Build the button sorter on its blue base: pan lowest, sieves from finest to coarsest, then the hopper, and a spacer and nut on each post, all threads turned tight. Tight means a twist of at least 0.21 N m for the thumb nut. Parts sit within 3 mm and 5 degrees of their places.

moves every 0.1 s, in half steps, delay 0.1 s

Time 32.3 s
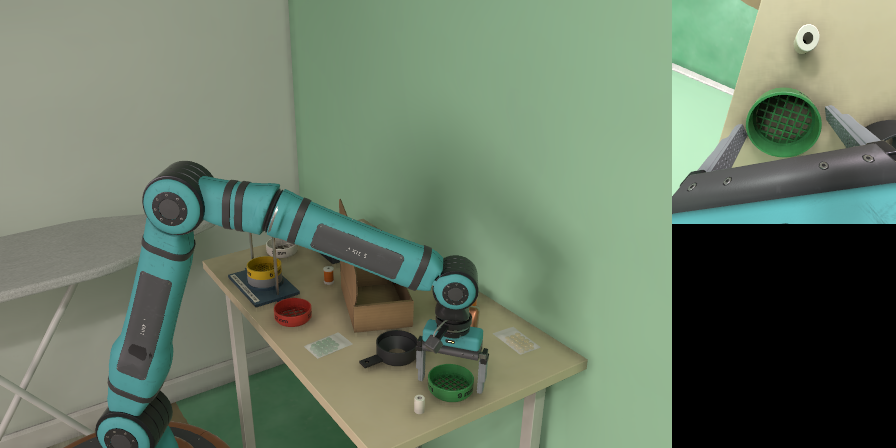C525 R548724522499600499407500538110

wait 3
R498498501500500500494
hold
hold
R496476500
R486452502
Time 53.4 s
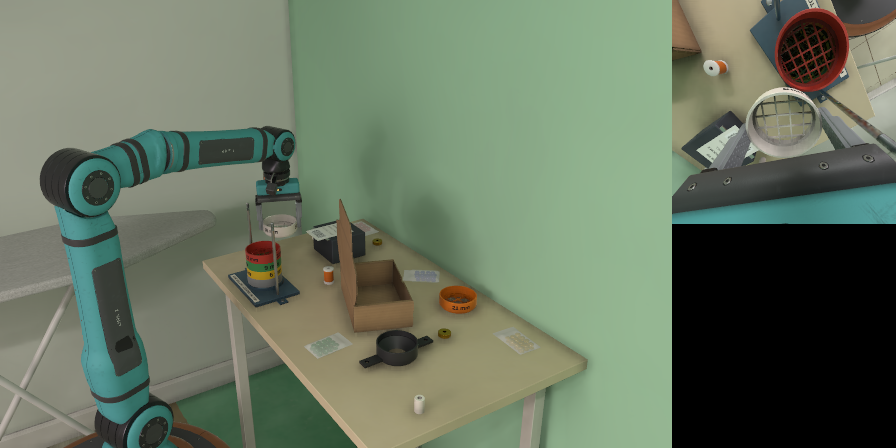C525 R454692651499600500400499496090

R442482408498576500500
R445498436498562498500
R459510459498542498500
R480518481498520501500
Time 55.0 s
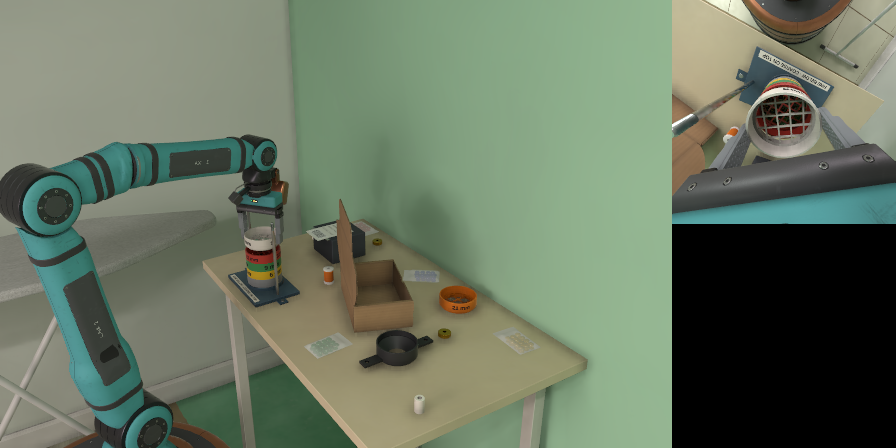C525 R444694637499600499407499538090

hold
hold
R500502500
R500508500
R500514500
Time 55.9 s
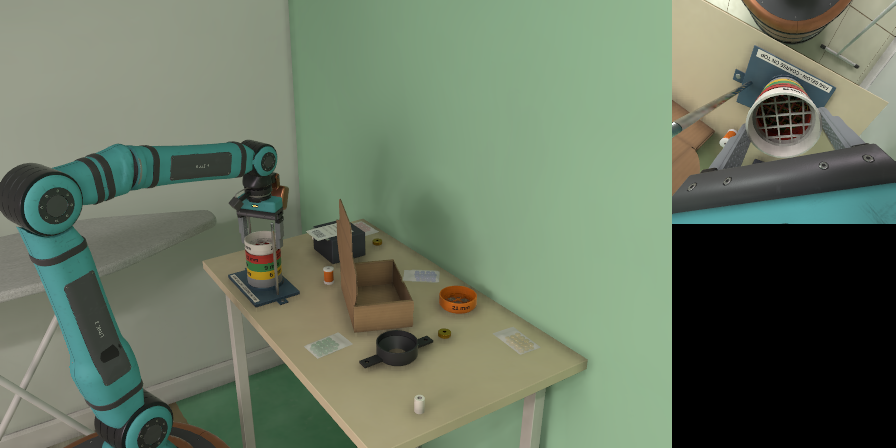C525 R444698637499600499407499538090

R499504498
R499502498
hold
hold
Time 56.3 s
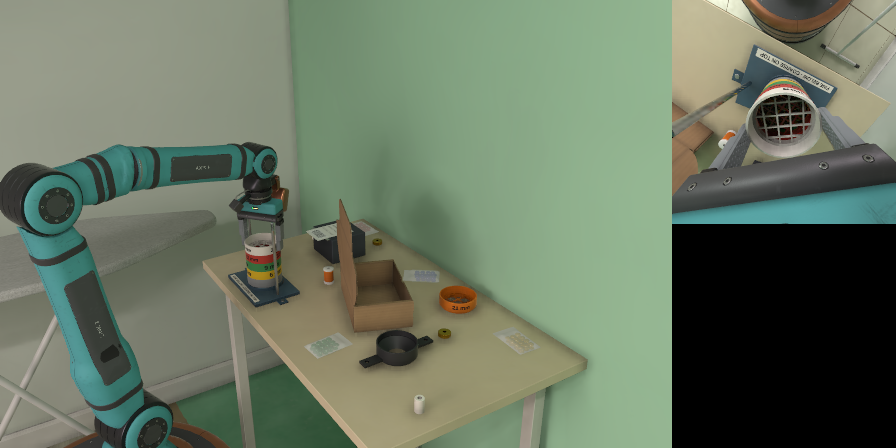C525 R444699637499600500407499538090

R499500498500500500520
hold
hold
hold
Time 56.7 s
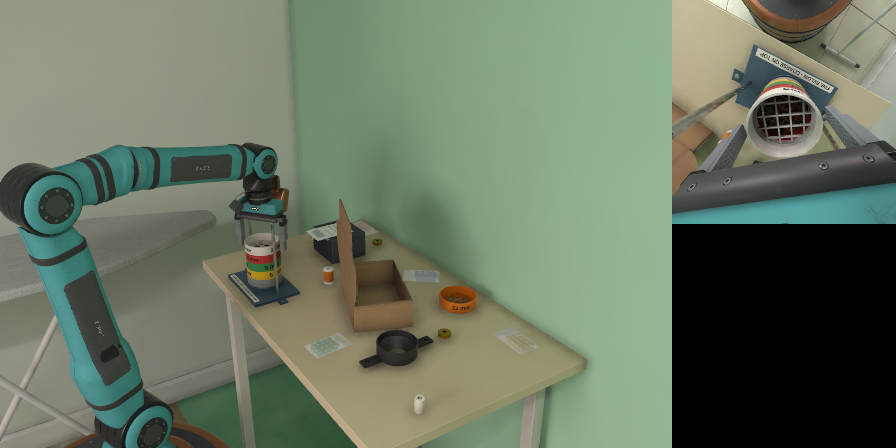C525 R444699637499600500407499538110

R499490498
R500474500
R506460504500498500500
R516452508500494500500
R533454517500490500500
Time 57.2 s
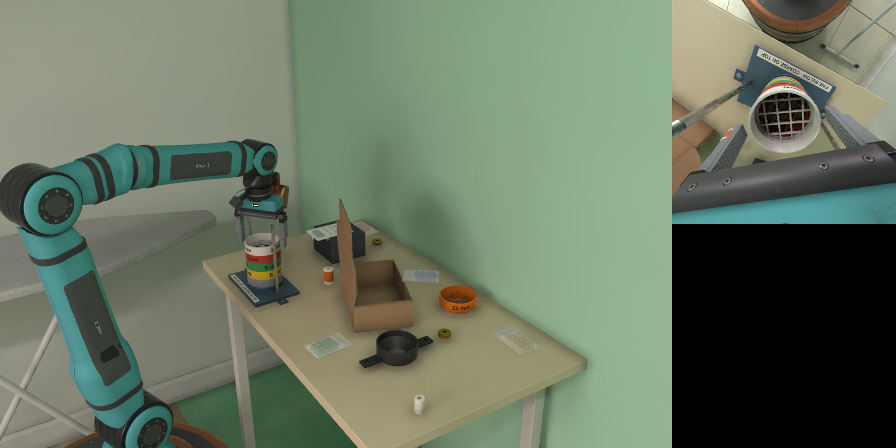C525 R444696637499600500407499537110

R551456527500482500500
R575464541500476500500
R600470553500466500500
R623482564500466500500
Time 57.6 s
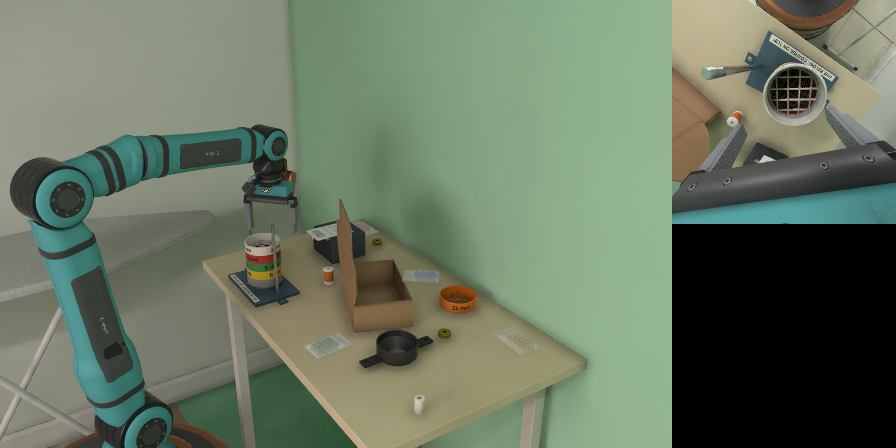C525 R455687643499600500403499526110

R635492567500468500500
R641504563500476500500
R646514554500484498500
R650522541500490498500
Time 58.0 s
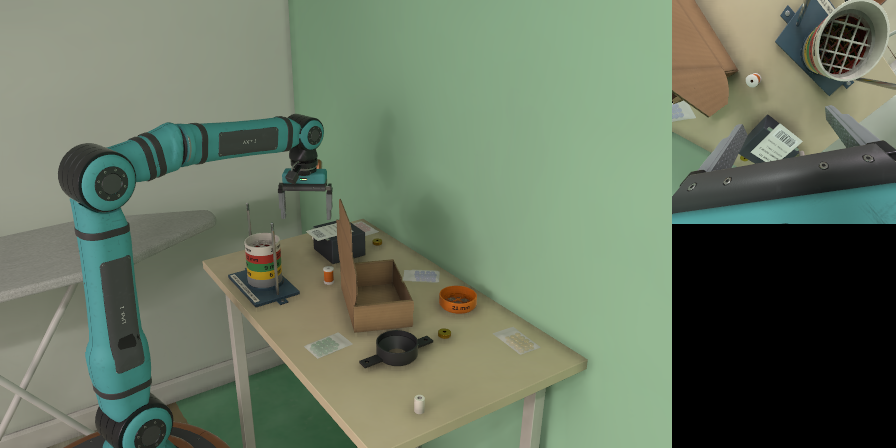C525 R479686655498600499400499507110

R652526526502492498500
R648528498502492500500
R641526466502492498500
R630526434500492498500
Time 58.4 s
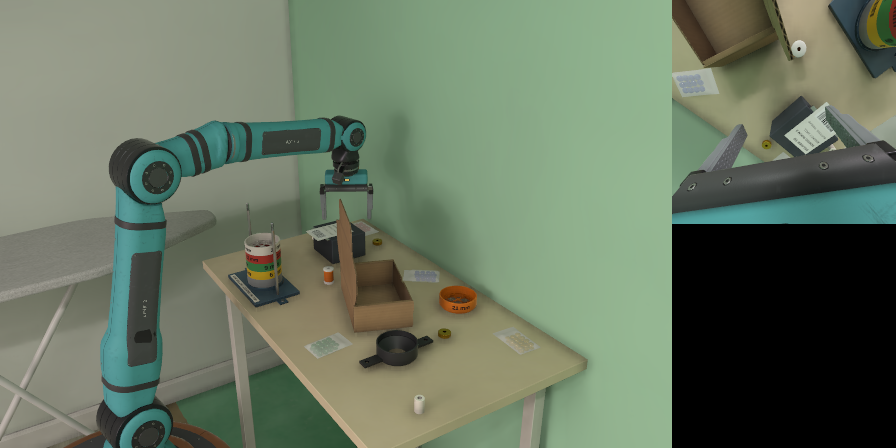C525 R506691659498600500400498502110

R621524408500492498500
R614524394500492498500
R609524387500492498500
R607524385500494498500
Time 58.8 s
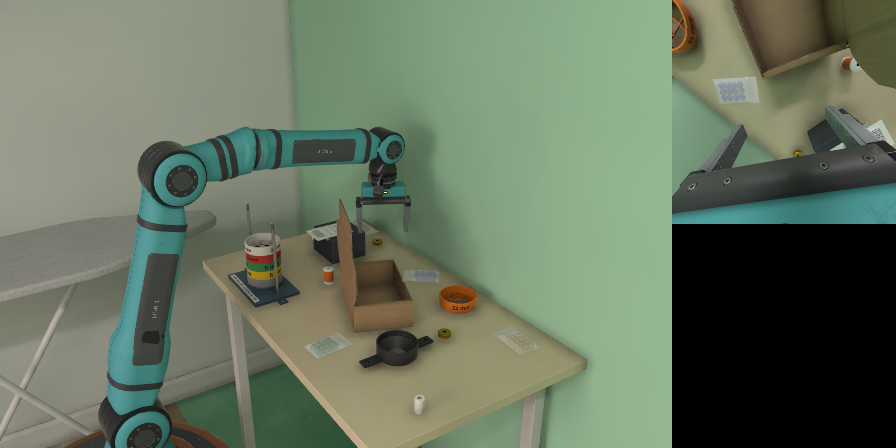C525 R528696643499600500400499497110

R606524384498494500500
R606528385498496500500
R604536388
R599546394
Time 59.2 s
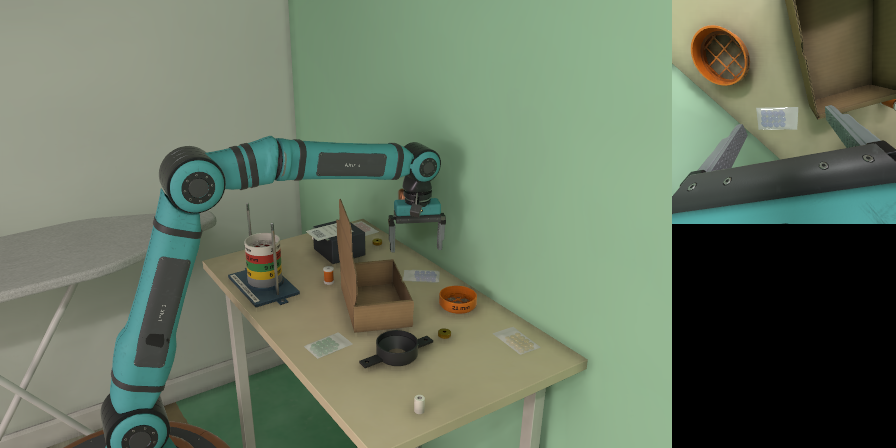C525 R548701623498600500400498493110

R591552404500502498500
R573552423
R552548445498504498500
R530538468
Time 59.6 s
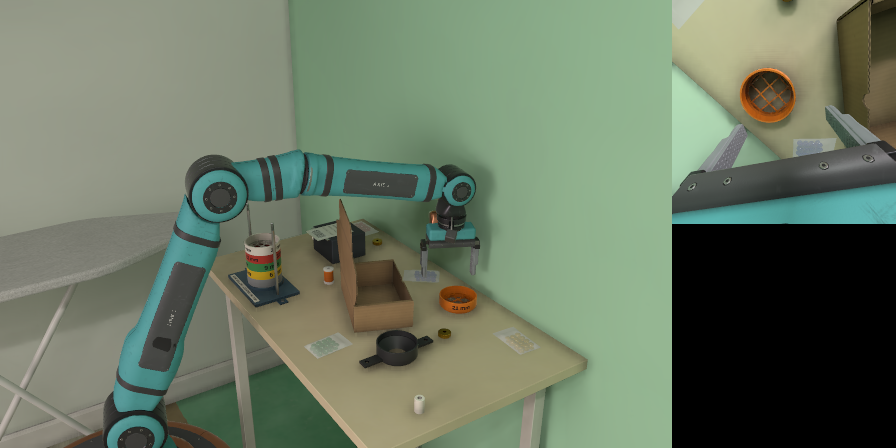C525 R564711606498600500400498494110

R513530485
R502520496
R498512500
R496506502
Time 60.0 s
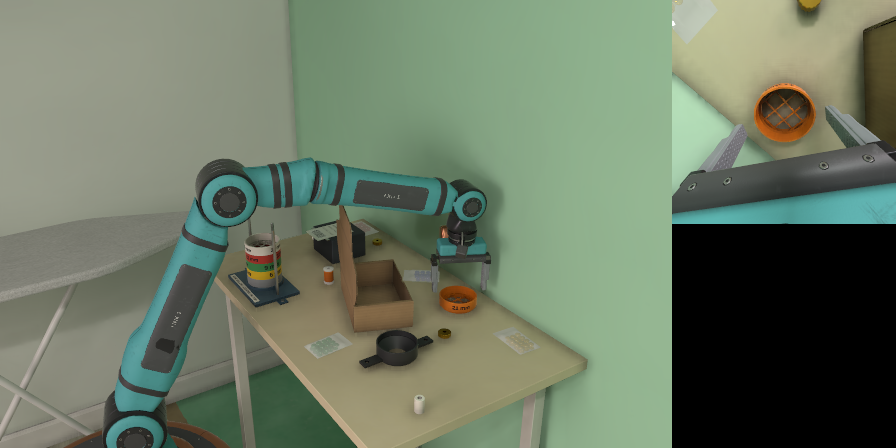C525 R567717604499600499400499495110

hold
hold
hold
hold
hold
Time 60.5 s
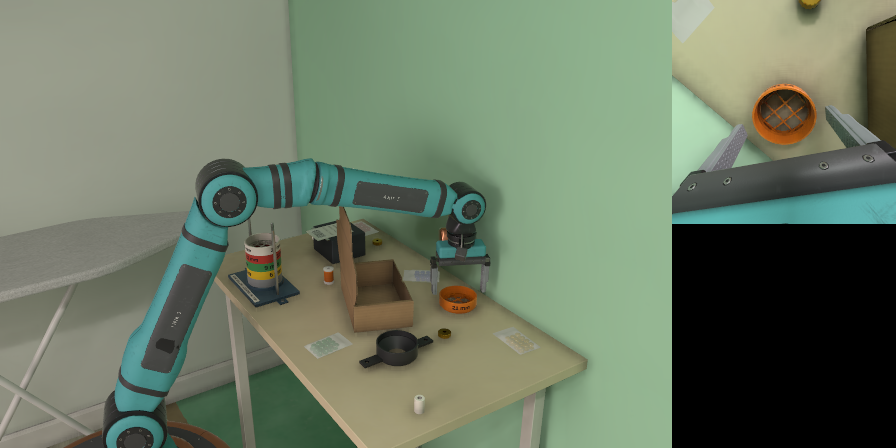C525 R566718604499600499400499495110

hold
R496496502
hold
hold
R498496500
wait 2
R498508500
R498520500
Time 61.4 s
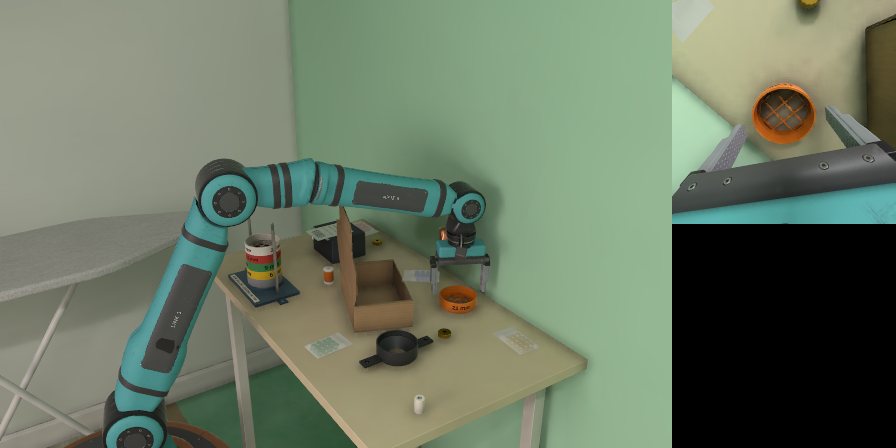C525 R566717604499600499400499495110

R498530500
R498530500
R498522500
R496514500
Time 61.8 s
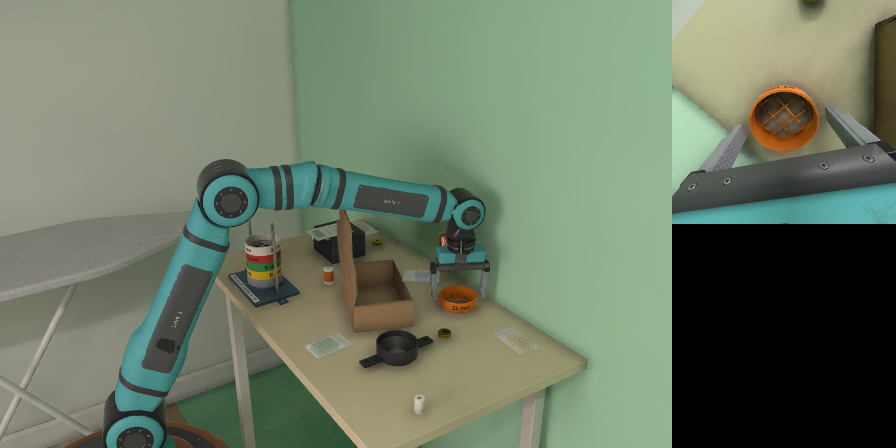C525 R566723604499600499400499495110

hold
R498500502
hold
R498498500500500500475
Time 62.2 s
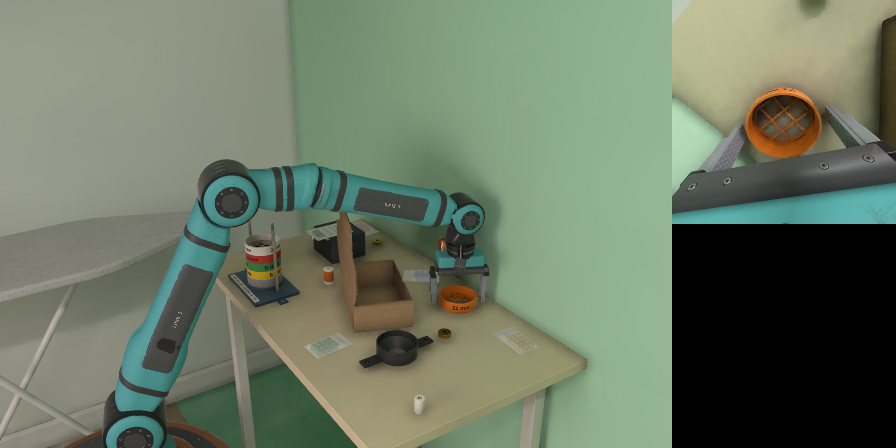C525 R566724604499600499400499495110

R498496500
hold
hold
hold
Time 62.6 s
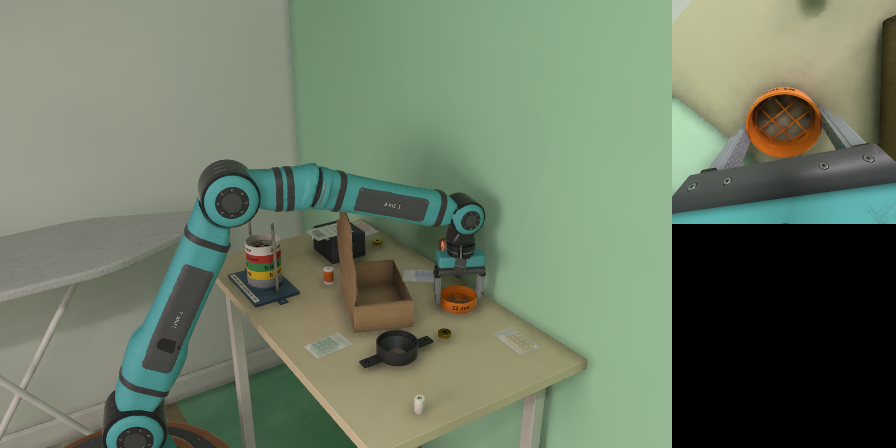C525 R566724604499600499400499495091

R498498500500500500493
R498498500500500500504
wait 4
R494476502502500498500
R488452507
R467420522502504498500
R442400541500508500500
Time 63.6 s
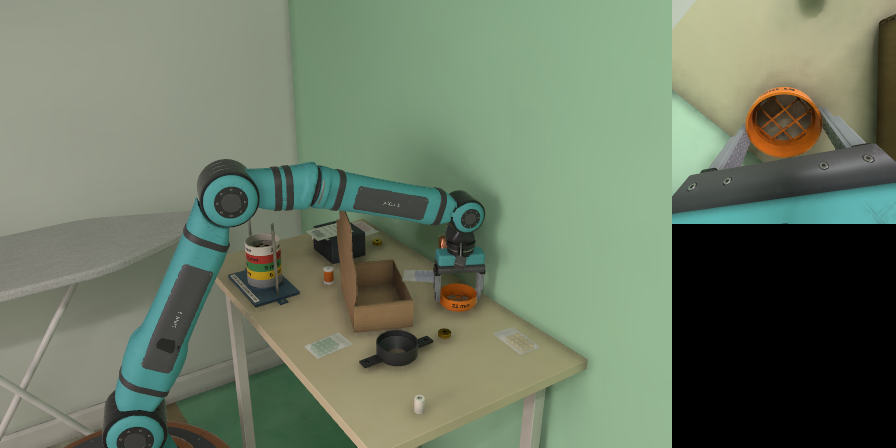C525 R565720604500600500400500495091

R417394559500510500500
R402396569500512500500
R395404575500512500500
R393406577500512500500
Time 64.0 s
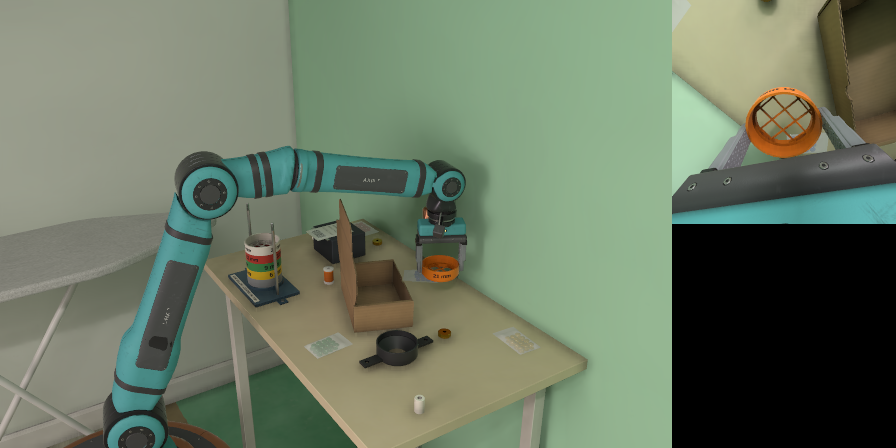C525 R551702615500600500400500502091

R392410579500512500500
R392410579500512500500
R393410581500514500500
R392410579500512502500
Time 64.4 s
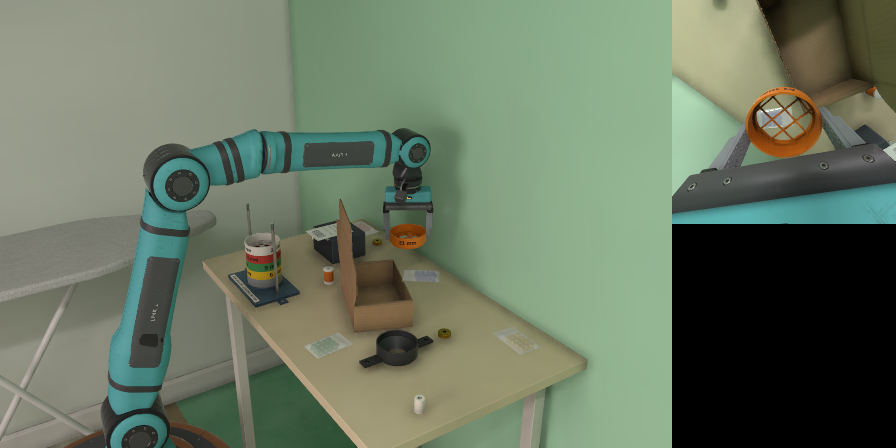C525 R532686629501600499400501509091

R390414578502512502500
R385424575502512502500
R372438565502514500500
R360456551500514500500
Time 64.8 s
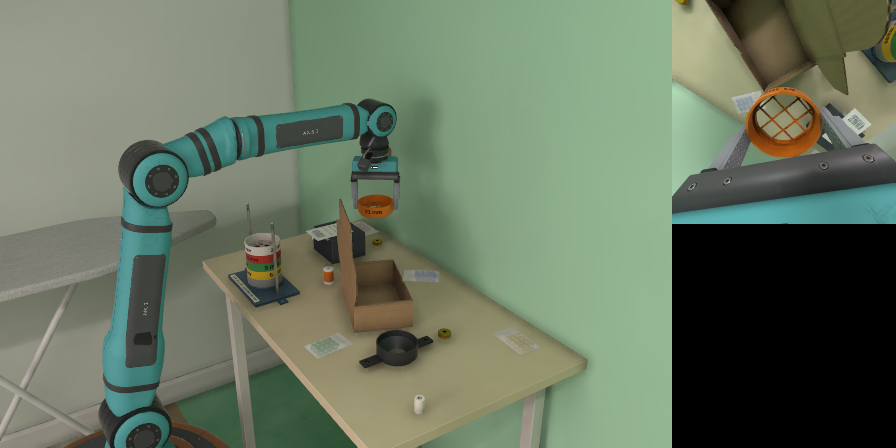C525 R513672643500600500401500517091

R351478528500512500500
R346500506500512502500
R347522484500512502500
R349536472502514501500
